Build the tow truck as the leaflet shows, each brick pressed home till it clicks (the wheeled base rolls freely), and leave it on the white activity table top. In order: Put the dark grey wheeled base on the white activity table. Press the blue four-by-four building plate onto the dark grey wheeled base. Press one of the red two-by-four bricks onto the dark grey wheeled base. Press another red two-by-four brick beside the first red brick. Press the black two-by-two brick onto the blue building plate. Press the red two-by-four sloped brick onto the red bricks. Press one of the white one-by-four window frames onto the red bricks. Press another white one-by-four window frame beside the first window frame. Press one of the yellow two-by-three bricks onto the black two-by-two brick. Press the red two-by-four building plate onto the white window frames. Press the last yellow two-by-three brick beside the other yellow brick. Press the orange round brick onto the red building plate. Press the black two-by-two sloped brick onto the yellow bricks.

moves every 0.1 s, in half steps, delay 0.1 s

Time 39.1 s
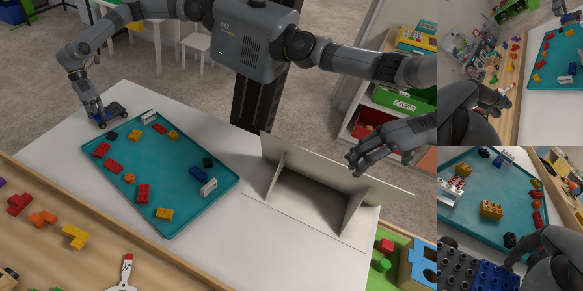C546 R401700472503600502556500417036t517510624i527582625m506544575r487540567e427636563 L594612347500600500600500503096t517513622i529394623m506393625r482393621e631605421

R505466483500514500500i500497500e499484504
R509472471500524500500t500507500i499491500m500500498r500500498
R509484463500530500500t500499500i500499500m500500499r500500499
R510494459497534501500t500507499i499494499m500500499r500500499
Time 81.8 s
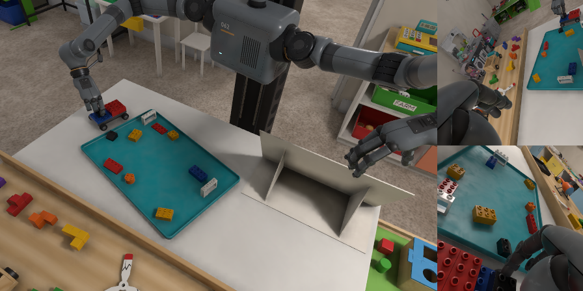C546 R403697470501600500553499415014t516525623i525566624m506545564r486543556e427631565 L594612347500600500600500503096t517513622i529394623m506393625r482393621e631605421

hold
R499504502
hold
hold
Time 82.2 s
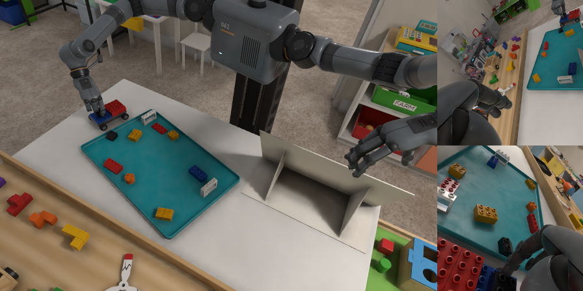C546 R403698470501600500554499416014t516526623i525566624m506545564r486543556e427631565 L594612347500600500600500503096t517513622i529394623m506393625r482393621e631605421

hold
R500504500
hold
R500508500
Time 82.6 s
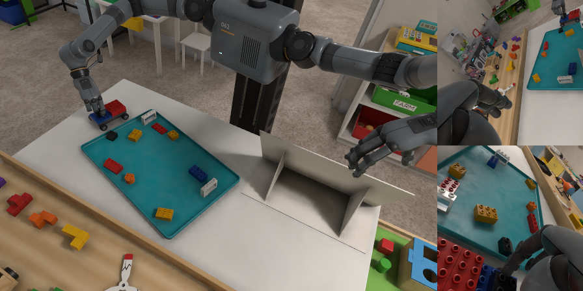C546 R403698470501600500554499416014t516526623i525566624m506545564r486543556e427631565 L594612347500600500600500503096t517513622i529394623m506393625r482393621e631605421

R500512500
R499516502
R499520502
R499522502
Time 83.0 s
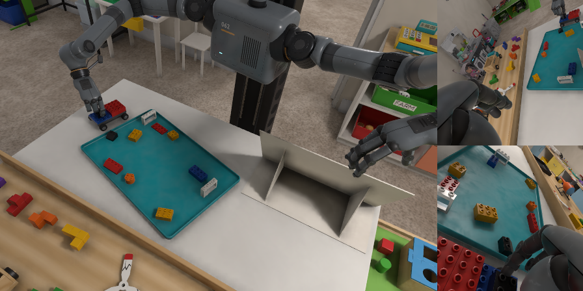C546 R403698470501600500554499416013t516526623i525566624m506545564r486543556e427632565 L595612347500600500600500503096t517513622i529394623m506393625r482393621e631605421

R499520502
R501522503
Rt507526491
Rt503525492
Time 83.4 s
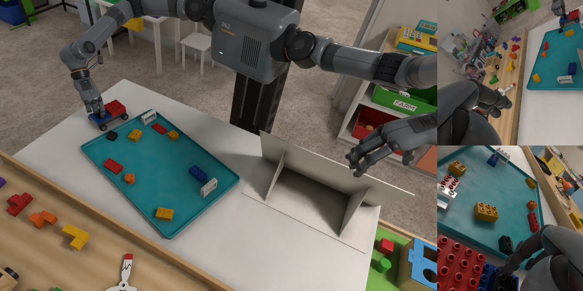C546 R403699470500600499553499416013t516526623i525566624m506545564r486543556e427632564 L595612347500600500600500503096t517513622i529394623m506393625r482393621e631605421

hold
hold
R499516502
R499510502
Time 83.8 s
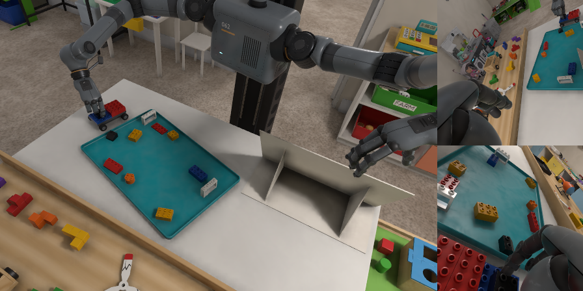C546 R403699470501600499553499415013t515526623i525566624m506545564r486543556e427632565 L595612347500600500600500503096t517513622i529394623m506393625r482393621e631605421

R499506502
R499502502t503519495i498481494
Rt501507499i499493499
R500502500t500499500i500501500
